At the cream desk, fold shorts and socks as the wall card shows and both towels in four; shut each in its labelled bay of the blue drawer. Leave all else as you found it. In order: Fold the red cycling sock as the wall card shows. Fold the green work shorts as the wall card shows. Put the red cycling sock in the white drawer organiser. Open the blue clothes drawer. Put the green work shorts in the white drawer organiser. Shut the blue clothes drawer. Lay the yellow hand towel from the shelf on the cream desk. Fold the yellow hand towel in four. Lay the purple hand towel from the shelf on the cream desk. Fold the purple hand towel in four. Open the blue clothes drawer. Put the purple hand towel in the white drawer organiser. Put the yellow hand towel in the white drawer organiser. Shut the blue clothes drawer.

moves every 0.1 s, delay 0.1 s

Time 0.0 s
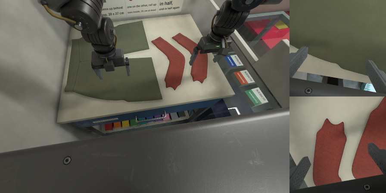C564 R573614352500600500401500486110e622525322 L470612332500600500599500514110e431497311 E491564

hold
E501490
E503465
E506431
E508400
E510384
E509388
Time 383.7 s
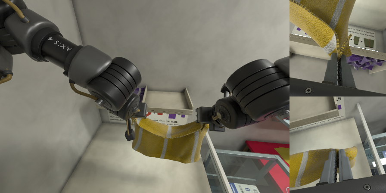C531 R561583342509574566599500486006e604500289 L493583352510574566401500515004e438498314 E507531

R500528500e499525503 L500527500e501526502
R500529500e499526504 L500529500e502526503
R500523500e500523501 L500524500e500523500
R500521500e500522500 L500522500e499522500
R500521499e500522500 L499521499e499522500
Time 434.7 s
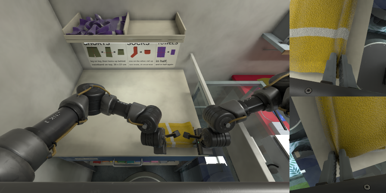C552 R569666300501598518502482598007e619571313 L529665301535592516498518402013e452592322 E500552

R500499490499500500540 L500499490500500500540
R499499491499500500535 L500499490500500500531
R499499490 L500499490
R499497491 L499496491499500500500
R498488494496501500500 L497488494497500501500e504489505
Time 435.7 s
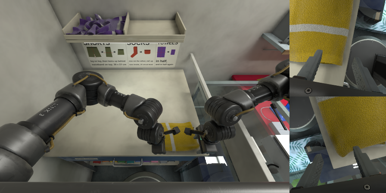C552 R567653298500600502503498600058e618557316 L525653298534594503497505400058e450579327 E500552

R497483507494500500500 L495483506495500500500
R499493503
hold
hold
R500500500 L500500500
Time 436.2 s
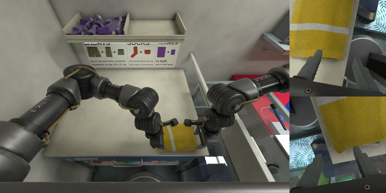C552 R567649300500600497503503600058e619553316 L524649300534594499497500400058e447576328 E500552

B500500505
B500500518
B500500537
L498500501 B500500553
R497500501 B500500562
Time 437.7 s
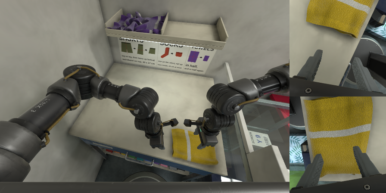C552 R567649300500600497503503600058e619553316 L524649300534594499497500400058e448576328 E500552

R500493500e500493500 L500493500e500493500
R500486500e500486500 L500486500e500486500
R500479500e500479500 L500478500e500479500
R500473499e500474500 L500473499e501475501
R500474499e500475500 L500474499e501475501
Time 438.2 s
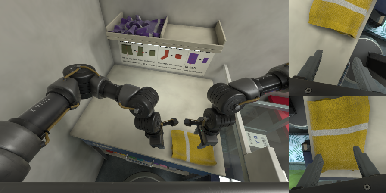C552 R567648300500600497503503600058e619552316 L524647300534594499497500400058e448575329 E500552

R500477500e500478500 L500477499e500478500
R500477500e500478500 L500477500e500477500
R500478500e500478500 L500479500e500478500
R499479500e499479500 L500479500e500479500
R499480500e499479500 L500480499e500480500
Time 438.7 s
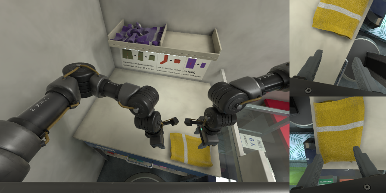C552 R567647300500600497503503600058e619552316 L524647300534594499497500400058e448576329 E500552

R500479500e500479500 L500479500e500479500
R500479500e500479500 L500480500e500479500
R500479500e500479500 L500479500e499479500
R500480500e500480500 L500479500e499480499
R500483499e500482500 L499482500e499482499
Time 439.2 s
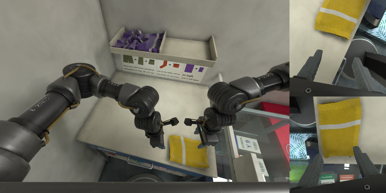C552 R567648300500600497503503600058e619552316 L524647300534594499497500400058e447575329 E500552

R500489499e500488500 L500489500e499488499
Re501496500
L500499500
hold
hold
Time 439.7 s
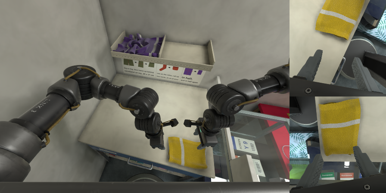C552 R567650299500600497503503600058e619553316 L524649300534594499497500400058e447577328 E500552

hold
E500499
E500486
E500466
E500452
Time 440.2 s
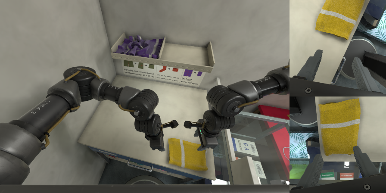C549 R567650299500600497503503600058e619554315 L524650299534594499497500400058e447577328 E500549

E500456
hold
hold
hold
hold
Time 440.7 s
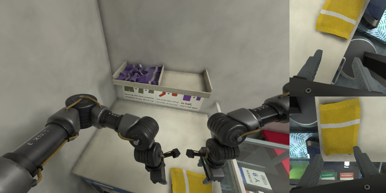C540 R566653297500600497503503600058e619557314 L524653298534594499497500400058e447580326 E500540

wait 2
R499498502500501500486 L499498502501501500486
R495488511502505501500 L494489514503506502500
R490477522505510502500 L488478527506511505500e498458509
R488471528506513502500 L485471535508513506500e496446510
R487470528506514502500 L484469536509514507500
R488470527505513502500 L484470535508514506500
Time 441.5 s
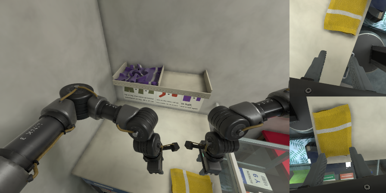C540 R563645306498600503517498599044e617547314 L519644308528596503483508402044e445563329 E500540

R488469527506513502500 L485470534508514506500
R489469528506514502500 L485470535508514507500e494453500
R489469527506514502500 L486469535509514507500e496451498
R489469527506513502500 L486469535509515507500e496457496
R488469528506513502500 L485470535508515506500e491468496
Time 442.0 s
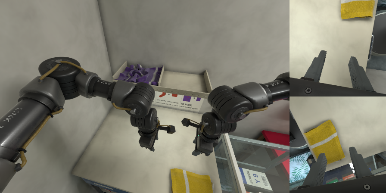C540 R557629320496599513540489591044e614534314 L512629326520597511458519411044e442542329 E500540

R488470528506513502500 L484471535508514506500e492471495
R487470529506514502500 L484471537509514506500
R487472529506513502500 L484472537509514507500
R487473530506513502500e486479500 L484473537508514507500
R487473531506513503500e483477499 L484474538508514506500
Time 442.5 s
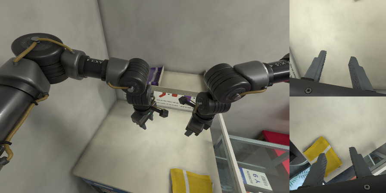C540 R552615334497597524560482578044e609524314 L505614344513597521435524428044e438529326 E500540

R486474532506514503500e479472498 L483475538509514506500
R485477532506514502500e478475499 L482477539509514506500
R484478534506514502500 L481479540509514506500
R483480536506513503500 L481482540508514506500
R482481540506512505500 L482484540507513506500
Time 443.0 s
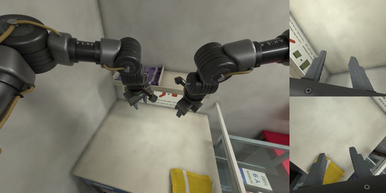C540 R544601352500594535578478558044e598514314 L495602365509594533416526452044e433522324 E500540

R481485541506511506500 L483487539507513506500
R481487541507512507500 L483489539507513506500
R480489541507512506500 L482490539507513506500e497495498
R479490542507512506500 L481491539507513506500e498497499
R479492542506512506500 L480492539507512506500e497503501
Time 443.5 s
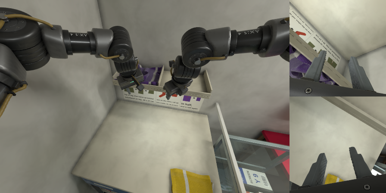C540 R534595373499590544591482538044e587515318 L486596385508590542405520475044e431519323 E500540

R479494542506512506500 L480493539506512505500
R479495543507512506500 L481494540506513505500
R479496543507512506500 L481494540507513506500
R479496542507511506500 L482495539507513506500
R479495542507511506500 L482494539507512506500
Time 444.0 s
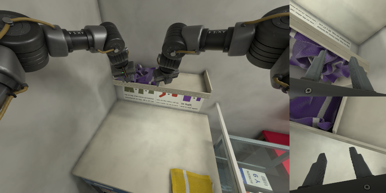C540 R525593392500585552597488519044e572521322 L478593403509587549401513496044e431522324 E500540

R479495542507512506500 L481494539507513506500
R479495542506512506500 L481494539507513506500
R479495542506512506500 L481494539507512505500
R480495540506511505500 L483494537506511505500
R486496526505507504500 L489496524504508503500
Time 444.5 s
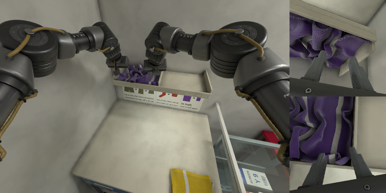C540 R514590415504579561600498496044e547530324 L468590424513582556402502520044e437529326 E500540

R494498510 L496497510
R501498501
hold
hold
hold
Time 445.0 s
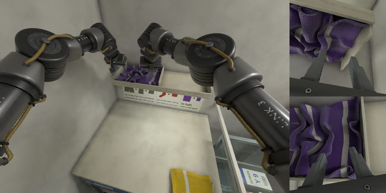C540 R512589418504578563600500494044e543532324 L467589427514581557403500523044e438530327 E500540

hold
R498501501 L497501501
R498501500
hold
hold
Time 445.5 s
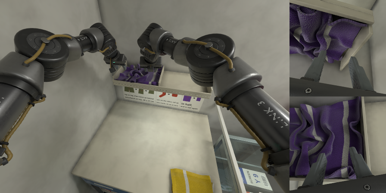C540 R512590418504578563600500494044e543533323 L466590427514581557403501523044e438530327 E500540

hold
hold
R500501501 L500501500
R500503501 L500503500
R501505500 L500505499
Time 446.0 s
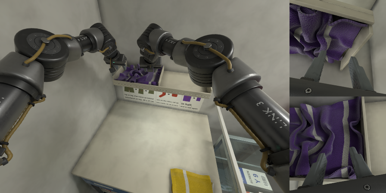C540 R512590418504578563600500494044e543533323 L467590427514581557403500523044e438531327 E500540

R501505500 L500506499
R501505501 L500506499
R500506501 L500506499
R500506500 L500506499
R501506500500501500500 L500506499
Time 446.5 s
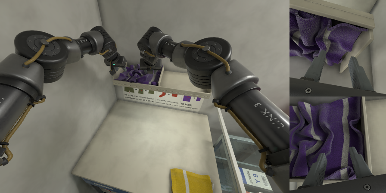C540 R512593418504578563600500494044e543535324 L466594427514581557403500523044e437532327 E500540

R501506500 L500506499
R501506501 L500506499500500501500
R500506501499500500500 L500506499
R500506501 L500506499
R500506500 L500506500
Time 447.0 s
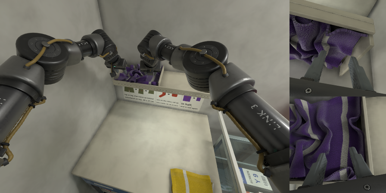C540 R512597419504578562600500493044e541538324 L466597426513581557403500523044e436533327 E500540

R501506500 L500505500
R501506500 L500505499499500500500
R502506501 L500505499
R502506501 L500506499
R501506501 L500506499
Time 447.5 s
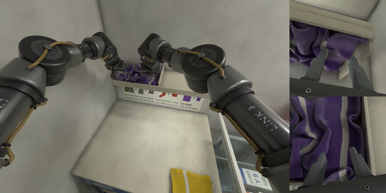C540 R512600419504578562600500493044e542539324 L466599426513582556403500523044e437535328 E500540

R500506500 L500506499
R500506500500501500500 L500506499
R501506500 L500506499
R501506501 L500506499
R501506501 L500506500
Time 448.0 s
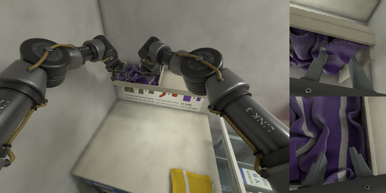C540 R513603420505578562600500492044e542541325 L466602426513582556403500523044e436536328 E500540

R500506501 L500506500
R500506500 L500506499
R500506500 L500506499
R501505500499500500500 L500506499
R500504500 L500504499
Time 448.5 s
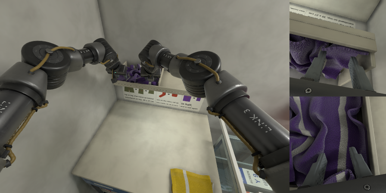C540 R513606420505579562600500492044e541544325 L466606426513582556403500523044e436538328 E500540

R500502500
hold
hold
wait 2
L501500500
R501499499 L502499500
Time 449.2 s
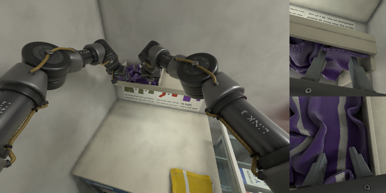C540 R513606420505579561600500492044e540544325 L466606426513582556403500523044e435538328 E500540

hold
L501499499
hold
hold
hold
R500501500 L499501500
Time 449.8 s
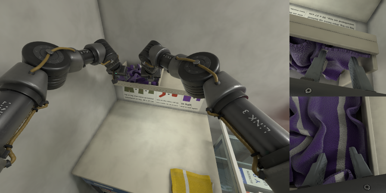C540 R513606420505579561600500492044e541544325 L467606426513582556403500523044e436538328 E500540

R501502500 L500502500
R501503500 L500503500
R501503500 L500503500
R500503500 L500503500
R500503500 L500503500
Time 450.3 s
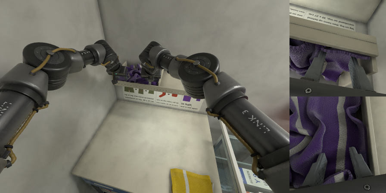C540 R513607420505579561600500492044e541545325 L467607426513582556403500523044e435539328 E500540

R500503500 L500503499
R500503500 L500504499
R500503500 L500504500
R500503499 L501504500
R500503500 L500503500
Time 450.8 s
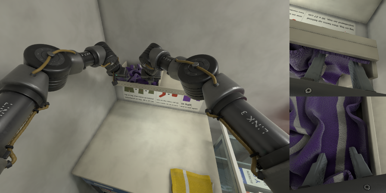C540 R513609420505579561600500492044e541546325 L467609426513581556403500523044e435540329 E500540

R500504500 L500504500
R500504500
R500504500
R500504501
R500504501 L500504500
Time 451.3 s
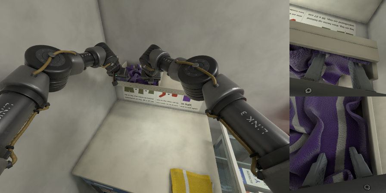C540 R513610420505579562600500492044e541546326 L467609426513581557403500523044e435541329 E500540

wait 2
R500504501500500499490 L500504500499500501490
R500504501500500500490 L500505500499500501490
R500504501499500500490 L500505500499501501490
R500504501499500500500 L499505501499500500490
L499505501499500500490
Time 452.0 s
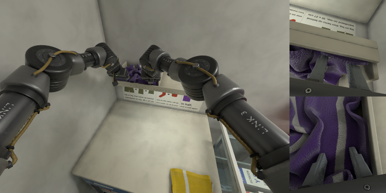C540 R513610420505579562600500492044e541547326 L467609426513581557403499524034e435541329 E500540

R500505501 L499505501499500500490
L500505500499500501490
R500504501499500500490 L500505500499500501490
R500504501499500500490 L500505501499500501490
R500505501499500500490 L499505501499500500492
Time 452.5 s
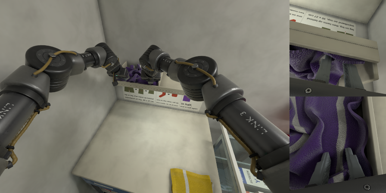C540 R513610420505579562600500492025e541547326 L467609426513581557403500523015e436541329 E500540

R500505501499500500490 L499505501499500500493
R500505501499500500490 L499505501499500500493
R500504501499500499493
R500505501500500499495
L499506501
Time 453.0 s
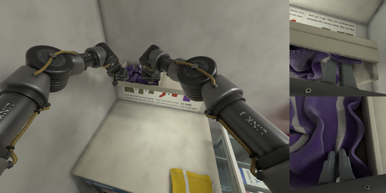C540 R513610420505579562600500492005e540547326 L467609426513581556403500523007e436541329 E500540

hold
R500504501
L499505501
R500505501499500500490
hold
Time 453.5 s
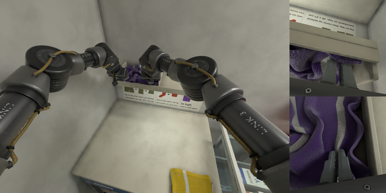C540 R513610420505578562600500492004e541547326 L467609426514581556403500523007e435541329 E500540

hold
L500506501
hold
hold
hold
hold
L499505501
hold
hold
L499506501
hold
hold
hold
hold
hold
hold
L499505501
hold
hold
L500506501
hold
hold
hold
hold
hold
L499505501
hold
L499506501
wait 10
L499505501
hold
L499506501
hold
hold
hold
hold
hold
R499497500 L499498500
R499489499 L499491499
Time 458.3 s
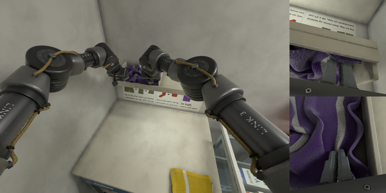C540 R513610420505578562600500492004e541546326 L467609426513582556403500523007e435540329 E500540

R499482498499500500500 L500484499
R500479497 L500480498
R500478495 L500478496500500501500
R500479495499499500500 L500480496
R500480497 L501480498
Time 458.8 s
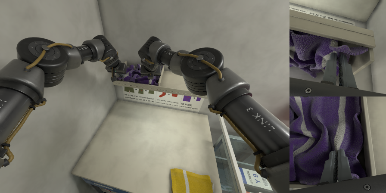C540 R513599418505579561600500493004e542540325 L466599425513582556403499523006e435534328 E500540

R499482498 L500483499499500500500
R499488499 L500488500
hold
hold
hold
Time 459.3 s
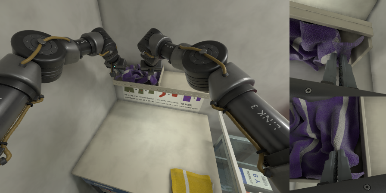C540 R513595418505580560600500493004e542537324 L467595424513582555403500523006e436532327 E500540

hold
hold
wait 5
R501492496 L500492497
R502484493501500500500 L500484494
R503478490 L500478493
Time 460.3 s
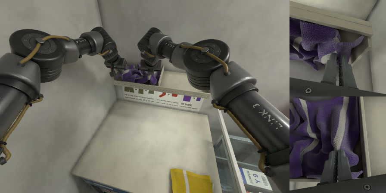C540 R513592417505579561600500493004e544534323 L466593423513582555403500523006e435529326 E500540

R502479489 L501478492
R503479489 L501479491501500500500
R503481488500501500500 L500480489
R505482484 L499482484501499501500
R505484478500500500500 L499483479500498502500
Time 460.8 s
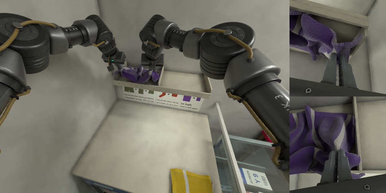C540 R514583411505579561600500492004e551525323 L467583418512582556403499523006e430521323 E500540

R508486474 L498485474500497503500
R509489472 L499488471500498504500
R510493472 L499493469500498504500
R509495473 L499496470500498504500
R508497473e522484493 L498497471500497504500
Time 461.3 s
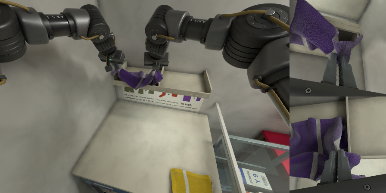C540 R518578398505578562600500492004e564518322 L466578405505582557402493519006e422512319 E500540

R508497472e517480491 L498497471500497504500e494484490
R508498471e514478489 L498498471501498503500e494485490
R509498471e512479489 L499498471501498503500e493488491
R508500471e511479488 L500500471501498503500e494490493
R508501471e510480488 L500501473
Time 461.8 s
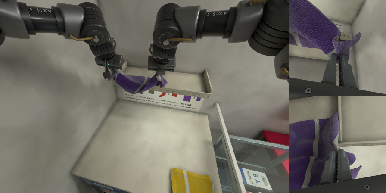C540 R523577382505578562600500492004e572508316 L465577389498581559402487514006e419506314 E500540

R508504472e509485490 L499503474500498502500
R507504472e509489492 L499504474500498502500
R507505472e507488491 L499504473501498503500
R507505472e504485489 L500504473501499503500
R508505471e504486490 L500505472501499503500
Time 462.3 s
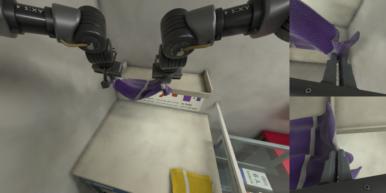C540 R526579368505578562600500492004e576500311 L465579376493580560402483512006e418502311 E500540

R508504471 L500504472500498502500
R507504472 L499504473500498502500
R507504474 L499504476500498503500
R505503483 L499503484
L500501494
